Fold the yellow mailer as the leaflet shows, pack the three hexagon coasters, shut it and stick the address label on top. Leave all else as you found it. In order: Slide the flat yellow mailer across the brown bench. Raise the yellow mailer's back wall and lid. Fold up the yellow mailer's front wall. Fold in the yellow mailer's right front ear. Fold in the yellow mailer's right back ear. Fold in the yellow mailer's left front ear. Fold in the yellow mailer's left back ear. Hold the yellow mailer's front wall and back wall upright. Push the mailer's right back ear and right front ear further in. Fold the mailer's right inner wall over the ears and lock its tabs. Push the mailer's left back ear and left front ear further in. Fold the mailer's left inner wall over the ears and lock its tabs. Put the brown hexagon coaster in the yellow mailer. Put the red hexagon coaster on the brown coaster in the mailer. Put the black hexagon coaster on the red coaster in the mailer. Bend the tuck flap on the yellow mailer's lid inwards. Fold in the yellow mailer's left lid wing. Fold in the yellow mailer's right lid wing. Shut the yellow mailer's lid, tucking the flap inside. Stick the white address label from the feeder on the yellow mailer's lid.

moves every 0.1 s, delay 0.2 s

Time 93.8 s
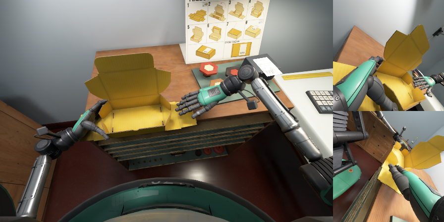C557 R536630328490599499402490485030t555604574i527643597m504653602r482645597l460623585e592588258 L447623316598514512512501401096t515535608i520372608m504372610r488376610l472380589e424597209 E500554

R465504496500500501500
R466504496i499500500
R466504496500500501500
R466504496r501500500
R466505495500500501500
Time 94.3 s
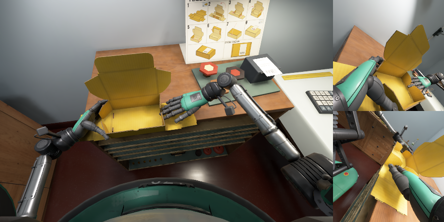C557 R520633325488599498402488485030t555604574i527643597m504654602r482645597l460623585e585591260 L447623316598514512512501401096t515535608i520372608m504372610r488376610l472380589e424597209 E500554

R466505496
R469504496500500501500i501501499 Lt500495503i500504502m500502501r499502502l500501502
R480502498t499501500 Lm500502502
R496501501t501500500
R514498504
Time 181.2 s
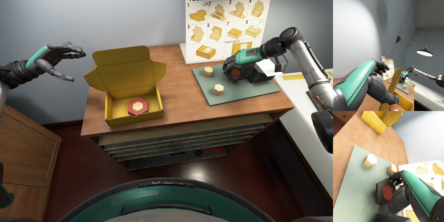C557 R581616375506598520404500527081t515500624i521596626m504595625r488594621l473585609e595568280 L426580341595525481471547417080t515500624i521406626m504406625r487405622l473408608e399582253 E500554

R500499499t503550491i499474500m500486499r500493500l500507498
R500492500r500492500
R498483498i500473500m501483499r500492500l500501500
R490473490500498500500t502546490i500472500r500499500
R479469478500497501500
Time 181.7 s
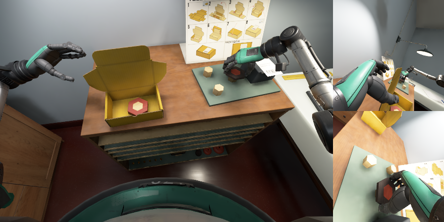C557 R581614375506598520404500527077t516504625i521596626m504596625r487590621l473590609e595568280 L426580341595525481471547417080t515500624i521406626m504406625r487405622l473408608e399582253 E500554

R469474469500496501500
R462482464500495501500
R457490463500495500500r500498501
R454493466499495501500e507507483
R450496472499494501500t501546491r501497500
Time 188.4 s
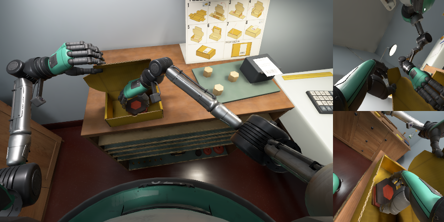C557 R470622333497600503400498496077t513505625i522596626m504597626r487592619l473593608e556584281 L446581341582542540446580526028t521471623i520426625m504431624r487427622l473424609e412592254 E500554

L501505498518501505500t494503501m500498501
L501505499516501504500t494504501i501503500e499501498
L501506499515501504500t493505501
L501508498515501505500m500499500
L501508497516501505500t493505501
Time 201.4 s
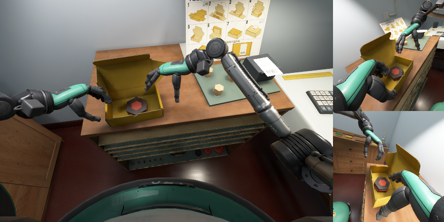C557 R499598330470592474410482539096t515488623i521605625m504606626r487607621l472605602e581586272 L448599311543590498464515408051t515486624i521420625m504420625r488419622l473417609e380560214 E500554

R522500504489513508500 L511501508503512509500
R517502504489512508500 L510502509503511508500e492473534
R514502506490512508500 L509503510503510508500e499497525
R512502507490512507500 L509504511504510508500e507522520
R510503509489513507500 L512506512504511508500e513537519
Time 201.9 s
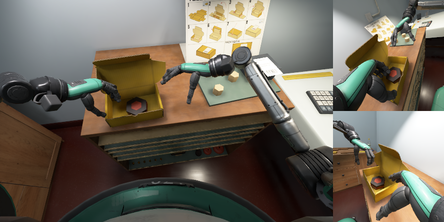C557 R510598332450580467425479562096t515488623i521605625m504606626r487607621l472605602e588588262 L453600315528596495443512419052t515487624i521420625m504420625r488419622l473417609e373547232 E500554

R508502511489514508500 L514507514504512508500e517539522
R507503513489514509500 L516509515503512509500e520535526
R506504514489514509500 L517513516503512509500
R504503515489514508500 L518518516504511509500
R501504516488514508500 L519527515503510508500
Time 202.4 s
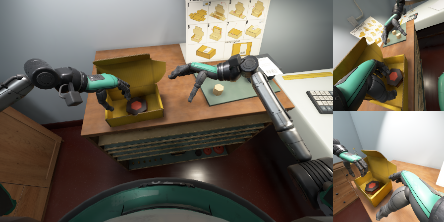C557 R514599337432565467445484582096t515488623i521605625m504606626r487607621l472605602e588591257 L459604322512599496426506433052t515487624i521420625m504420625r488419622l473417609e380562243 E500554

R496504518489514508500 L517531512502508506500
R491504522489514508500 L513531509502506504500
R484502521490513507500 L508526506
R476500515493510506500 L503518503
R471498506496506504500 L500513501
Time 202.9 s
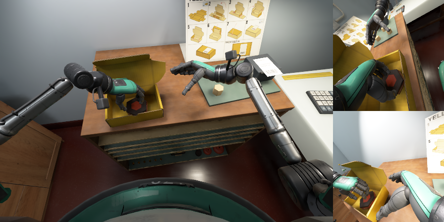C557 R512600348416547474468496595096t515488623i521605625m504606626r487607621l472605602e583593256 L467619329500600499416500445052t515487624i521420625m504420625r488419622l473417609e391574254 E500554

R471494498 L500512499
R479493495 L500512498
R490496498
L499512499
Li500498500
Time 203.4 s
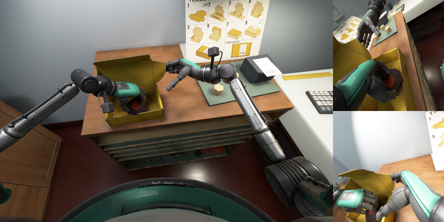C557 R499598350412542478476500597096t515488623i521605625m504606626r487607621l472605602e577595259 L468622330501600501416501445052t514487624i521421625m504420625r488419622l473417609e393576255 E500554

Lt501499501
Lt501498501i500497501
hold
R500502503 Lt502498501m499499501
hold
R499501503
Lt503499500i501497500m500499500
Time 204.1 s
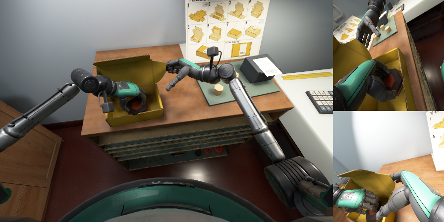C557 R499598350412542478476499597096t515488623i521605625m504606626r487607621l472605602e576595259 L468622330500600501416501445051t514487625i521421625m504420625r488419622l473417609e393576255 E500554

hold
R500500500
R505500490 Li501497501
R509501479499501500500
R506501470
R497500468i500501500 Li500496500
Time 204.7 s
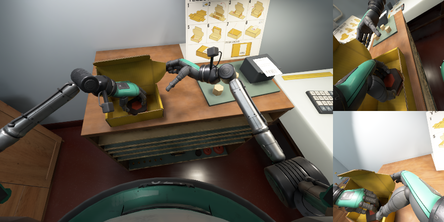C557 R500598348412542478476499597096t515488623i521605625m504606626r487607621l472605602e577595258 L468622330500600501416501445052t515486624i521420625m504419625r488419622l473417609e393576254 E500554

R486499472
R476500478m500499500 Lm500501500
R470500486500502500500 Lt503500500i499496500
R467500493500506500500i501495502m500499500
R466501498500510500500
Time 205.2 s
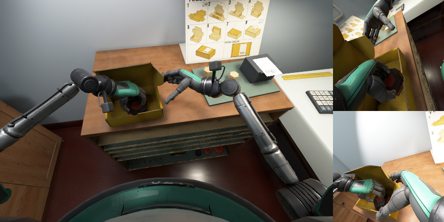C557 R497598334412542480478500597096t515488623i520610623m504607625r487607621l472605602e580598246 L468622330500600501416501445052t515486624i522420625m504419625r488419622l473417609e392576254 E500554

R466501502500514500500i502493503
R469500507500516500500e465510488
R473499511500516500500e467507492
R479500514500515500500i501500500e471504497 Li500497501
R484500515500513500500e475502499 Lt504500501m501501501
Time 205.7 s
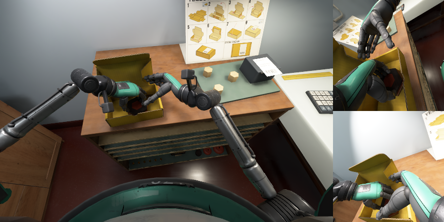C557 R482598334409542498498500600096t515488623i521603625m504606625r487607621l472605602e567602240 L468622330500600501416501446052t515486624i521419625m504419625r488419622l473417609e393576255 E500554

R490500511500508500500i501503499e485501501
R496500505i500504499m500501500e497500502 Lt503501501
R506501495500496500500e520498503
R516501485500491500500i499504498m500502500e540495502 Lm500502500
R528502480500488500500i499504499m500501500e557490503
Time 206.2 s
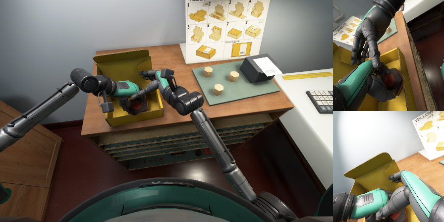C557 R476598339410542515516500599096t515488623i522602626m504605625r487607621l472605602e558603239 L468622330501600501416501446051t515486624i521419626m504419626r488419622l473417609e393576254 E500554

R537501480500485500500i499504499e566482506 Lt503502500
R543501488500486500500i500503499e567475509
R545500496499488500500i501500500e560471509 Li500497500
R531501501499493500500i500499500e538479506
R514500502
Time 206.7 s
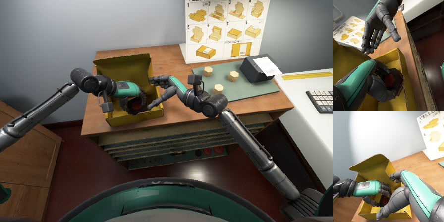C557 R490598329409542497496499600096t515488623i521607624m504607625r487607621l472605602e585597241 L468622330501600501416501446051t515486624i521420626m504420626r488419622l473417609e393576254 E500554

hold
Lm500500499
Lm500500499
Lt503502501
Li500497500m500499501
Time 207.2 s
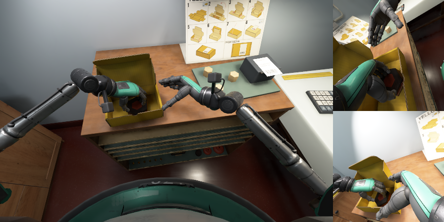C557 R498598329410542491490500600096t515488623i521602625m504607625r487607621l472605602e595591242 L468622330501600501416501446051t515486624i521420625m504421625r488419622l473417609e393576254 E500554

R502501506499497500500 L498506498
R507503514499492499500 L498495498
R511507525498487499500 L500477497499498500500t501502500
R512510533496484499500 L502456497500496500500t498499500i500501500
R509515538495483499500 L504448494500491500500i500503500
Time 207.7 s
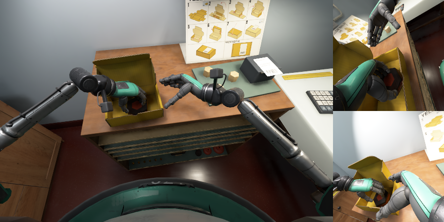C557 R500599332411543484483501599096t515488623i520602625m504607625r487607621l472605602e596590245 L468620329500600500416500445055t518488625i521417625m504419626r488419622l473417609e393576254 E500554

R502521542495484499500 L506451490500485500500
R495527538495485499500 L507457490500481500500
R491529530494485498500 L507462492499480500500
R485525517493485497500 L508462496499480500500
R477517503494487497500 L508460499499480500500
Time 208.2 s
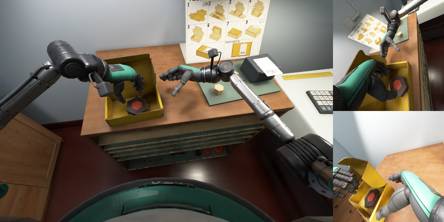C557 R501610351422540452452511587096t515488623i520602625m504607625r487607621l472605602e579585274 L471594325500600500434500425052t516487625i521420625m504420626r488419622l473417609e391572258 E500554

R475511491496491498500 L509459502499481501500
R480508484498496498500 L509459504498481501500
R488506485499499499500 L510462505497480501500
R496503491 L510467507497480501500e524483538
L510476509496481501500e516474534
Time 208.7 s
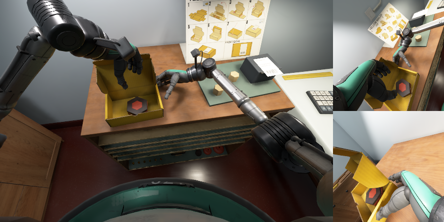C557 R492615348431538439441518578096t515488623i520602625m504607625r487607621l472605602e569582281 L474576326500600498461498408052t516487625i521420625m504420626r488419622l473417609e399571270 E500554

R500500500i501505499 L508486511496481501500e510470528
Ri501505498 L504494517496480501500e508471522
L501498527495480500500e507472518
Ri500501500 L498499538495481500500e507470517
L494500547495481499500e510473516
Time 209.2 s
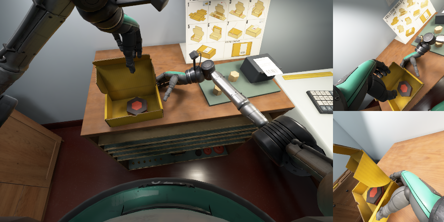C557 R491616346431538439441518579096t515488623i521606624m504607625r487607621l472605602e570583279 L478567333500600491496491401052t516487625i521420625m504420626r488419622l473417609e406559286 E500554

L492502549496484499500e514483514
L492505546497488499500e515491511
Ri500499500 L494511535499493499500
L495519521500497500500
L497520509
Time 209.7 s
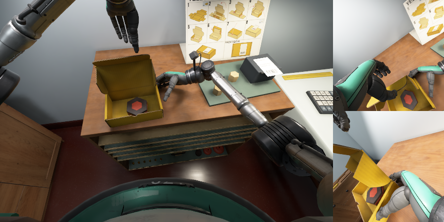C557 R491616346431538439441518579096t515488623i521606624m504607625r487607621l472605602e569583279 L475568355504598483523482404052t516487625i521420625m504420626r488419622l473417609e413548294 E500554

L499512502
hold
hold
hold
hold
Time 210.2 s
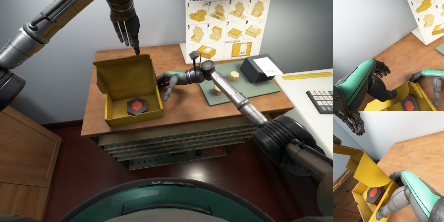C557 R491616347431538439441518579096t515488623i521605624m504607625r487607621l472605602e569583280 L474574359504598483524482405052t516487625i521420625m504420626r488419622l473417609e414550294 E500554

hold
R500500499 L500499499
R500499498
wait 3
L503503488
L506507477500501500500
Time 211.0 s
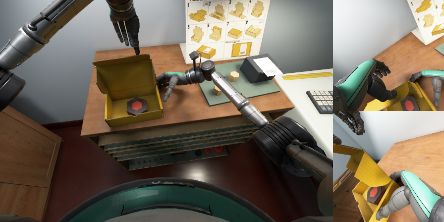C557 R491616346431538439441518579096t515488623i521605624m504607625r487607621l472605602e570583279 L474574359504598483524483405052t516487625i521420625m504420626r488419622l473417609e414550294 E500554

R500500498 L508509470500502500500
R500499496 L508509470
R501500497499500500500 L508514466t499500500
R501500499 L509521463t499501499
L508528464
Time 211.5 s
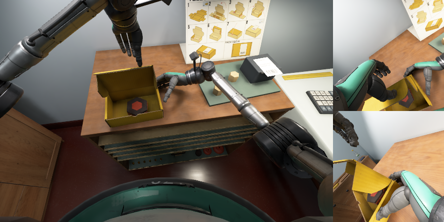C557 R491616345431538439441518579096t515488623i521605624m504607625r487607621l472605602e570584279 L478578347504599484523483404051t516486625i521420625m504420626r488419622l473417609e411554291 E500554

L507532467501500500500e492514488
R500499499 L507535471507500502500
L506534476514500504500
R501500498 L504525486516500504500
R500500497 L501516496515500503500t502497501
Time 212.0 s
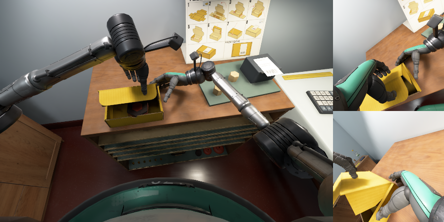C557 R491615345431538439441519578096t515488623i521605624m504607625r487607621l472605602e571584279 L482593330502599490523490403054t514489624i521420625m504420626r488419622l473417609e407561285 E500554

R500500497 L500511502513500503500
R500500498m500499500 L499510504513500503500t502496501
R501500497 L499508506514500503500
R500500497 L498507506516500504500t502491500
R500500497r500499500 L498506506516499504500t503490500
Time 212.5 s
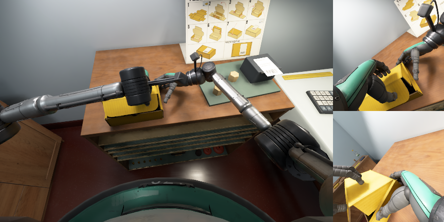C557 R491615344430538439441519579096t515488623i521607623m504608625r487607621l472605602e572585278 L482600328497599515522515404058t514493625i521420625m504420626r488419622l473417609e405565281 E500554

Ri500497501m501496501 L498506505514499503500t503488500e500502499
Ri500496502m501495501 L499508504505500501500t502488500
Ri500495502m501494501r501498501 L499511503495500499500t502488499
L499513503489500498500
R500501499i500494502m500493501 L499513502489499498500
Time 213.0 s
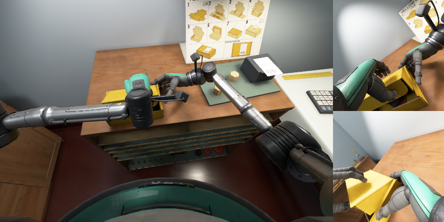C557 R492615344430538439441518579096t515488623i521608623m504609625r487608621l472605602e572585277 L482603330494595529521530407053t515487625i521420625m504420626r488419622l473417609e405567280 E500554

Ri500493502r500498501 L500513500496499499500
R499500500i500493502m500493501r500498501 L501513497502500501500t502493500
R499500501i500492502m500493501r500498501 L501513496499500500500t502494500
R499500502i499492502r500499500 L500514497492500498500
R499500502i499492502m500495501r500501499 L500512498486500497500m500504500
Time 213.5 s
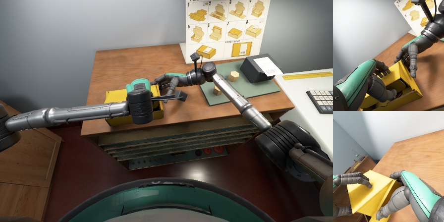C557 R491615344430538439441518579096t515488623i521605624m504606625r488606622l472605602e572585277 L482609328495597523522523405053t515486624i521419625m504417625r488419622l473417609e405568279 E500554

R499500503i500492502 L500511497483500496500i500501500m500505500e500497501
Ri500492502 L502511494482500496500t500491499i500503500m500503500r500504500l500504500
R500500502i500492502m500499501 L502510492483500496500t500484498i500508500m500505500
Ri500496501m500504500 L502506493489500497500t499491499m500503500r500499500l500499500
Ri500501500m500505499 Lt499508501i500503500m500501500r500498500
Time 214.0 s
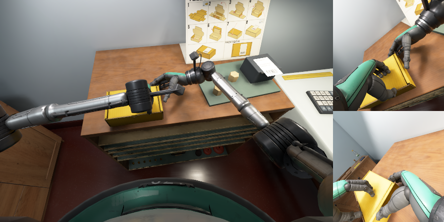C557 R491616345431537439441519578096t515488623i521597626m504601626r488607621l472605602e570584278 L483614325500600499522499403047t517481624i521419625m504419625r488421622l473420609e405568278 E500554

Ri500503499 L500508497496500500500t499512501
L500508497i500505500
Ri500506499 Li501506500
R502499502i500507499 L500505498i501508500
R511494510501501500500i500506499 L499492498
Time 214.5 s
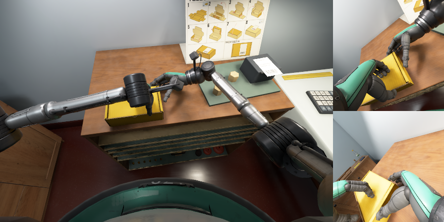C557 R491616346431538439441519578096t515488623i521598626m504606625r488607621l472605602e570584279 L483613324503600494523494403053t515486624i520415625m504420625r488420622l473418609e405568279 E500554

R522488518501503500500 L498477498497502501500i500510500
R534482521502504500500 L492469502498507501500i500503500
R541478518503504499500 L485473502497514502500i500498500
R545473512506505496500 L479482502496518502500i500496500
R545470505509506494500e541492487 L477489502497519502500
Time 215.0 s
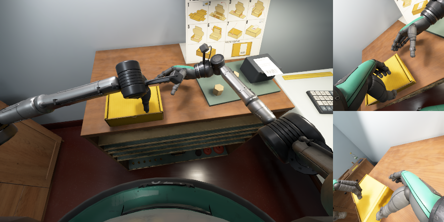C557 R501610352428539442444517581096t515488623i521605624m504606625r488607621l472605602e573581280 L481605323501600491517491402050t515486624i521424625m504420625r488420622l473417609e403566279 E500554

R545468499512506492500 L478494502497519501500
R544468495513506491500 L479496501497519502500
R543471493514506491500 L479496502497519502500
R542475493514506491500 L479497502497520502500e482482485
R543480494514506491500 L479498502497520502500
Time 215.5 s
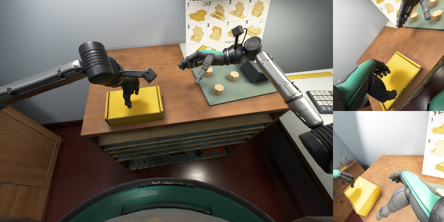C557 R524596354429558460455507589096t515488623i521606624m504606625r488607621l472605602e593577274 L469600324493599486483485403051t515486624i521420625m504420625r488420622l473417609e391557272 E500554

R545485496515507491500 L479498502497519502500
R549492498515507491500 L480499502497519502500
R552496500514507491500 L480498502497519502500
R553499501514507491500 L480499501497519502500
R552500501514507491500 L480499501497519502500
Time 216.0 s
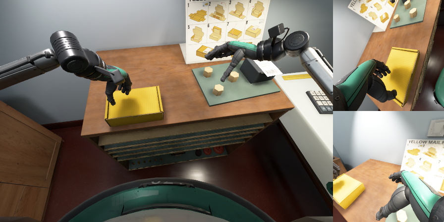C557 R551588353438578489467487594096t515488623i521606624m504606625r488607621l472605602e612570256 L457600325483597485449478417052t515486624i521420625m504420625r488420622l473417609e382549264 E500554

R551500501514507491500 L480500501497520502500
R551500502514507490500 L479499502496520502500
R551500502514507490500 L479499502496519502500
R551501503514507490500e509491478 L479499502497519502500
R551501503514507490500 L478500501497519502500
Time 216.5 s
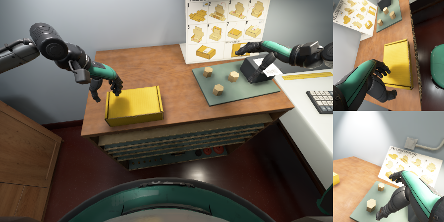C557 R578588355452586518476468591096t515488623i521606624m504606625r488607621l472605602e620564242 L446599326475596486424472441052t515486624i521420625m504420625r488420622l473417609e380546260 E500554

R551501504514507490500 L478500501497519502500
R551502505514507490500 L480499501497518502500
R549503505514507490500 L482500501498516502500
R545503505513507491500 L485500501498513501500
R539503505511507492500 L488500501498510501500
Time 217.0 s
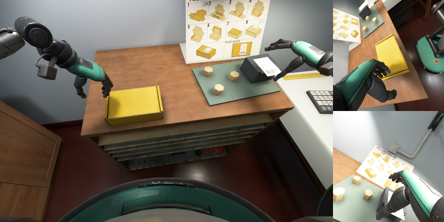C557 R602589358469585543479450584096t515488623i521606624m504606625r488607621l472605602e620565235 L437599327469595490411467467052t515486624i521420625m504420625r488420622l473417609e379545259 E500554

R532503505509506493500 L493500501
R525502504507504494500
R515501502 L500500500500500500500
R505500501501501499500
hold
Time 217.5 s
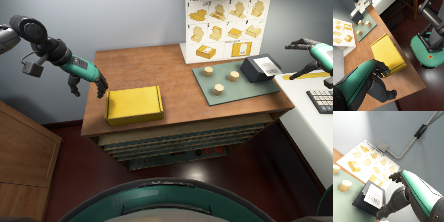C557 R620589361484579559480439576096t515488623i521606624m504606625r488607621l472605602e615573234 L432599327467594492408466478052t515486624i521420625m504420625r488420622l473417609e379544259 E500554

hold
hold
Ri499500500m500493500r500498501
Ri497500500m500467495r500478501l501492504
Ri496500500m501445473r501446486l504463506
Ri496500500m502449457r502440460l507439486
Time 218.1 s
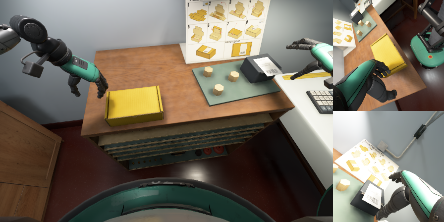C557 R621590362485579559480439577096t515488623i521606624m504605625r488607621l472605602e615573234 L432599327467594492408466478052t515486624i521420625m504420625r488420622l473417609e379544259 E500554

Ri497500500m502472460r502460447l506446457
Rr502486460l503474453
Rm501497492l501496474
Rm500500495r500500495
R500500499501500500500t500503501i500497501l500501497
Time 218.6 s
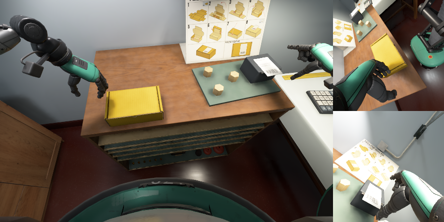C557 R620590362485579559480439577072t515488623i515605624m506544579r490540569l479538565e615573234 L432599327467594492408466478052t515486624i521420625m504420625r488420622l473417609e379544259 E500554

R500504497503500501500t500508501i500492501
R500509494505500501500t500511501i500488501m500500499
R500513492507500502500t500511500i500490500
R499514492509500502500t500512500
R499515493509500502500t500513500i500493499
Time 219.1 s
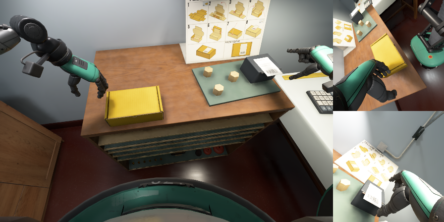C557 R621591361484577562481436574059t515495624i515596627m506544575r490540566l478539560e613576233 L432599327467594492408466478052t515486624i521420625m504420625r488420622l473417609e379544259 E500554

R499515495509500502500t500514500i500489500
R499514497509500503500t500512500i500488500
R498514498509500503500t500511500i500488500
R499514498509500502500t500509500i500488500
R499514499509500502500t500507500i500495500
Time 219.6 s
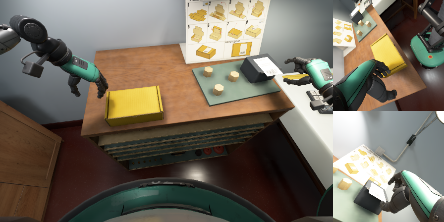C557 R620598358481565574484424563033t515515624i515580626m506544574r490540566l478539560e600589233 L432599327467594492408466478052t515486624i521420625m504420625r488420622l473417609e379545259 E500554

R499513500509499503500t500502500i500495500
R499512502509499503500t500502500
R499511505509500502500t501508498i501489497m500500499r500500499l501500499
R497511507508500502500t500501500i500499500m500500501
R496508512506500502500t499500500i499502500m500500501
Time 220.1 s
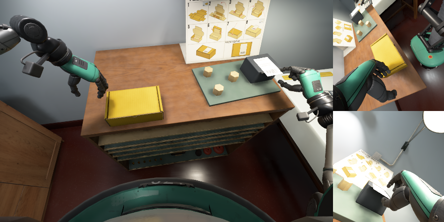C557 R620604358478551583487414549018t515523624i516570626m506544574r490540566l478539560e590595239 L432599327467594492408466478052t515486624i521420625m504420625r488420622l473417609e379544259 E500554

R495506515t499497501m500500501
R495503515501500500500r500500501
R497502511e502497508
R498500506
hold
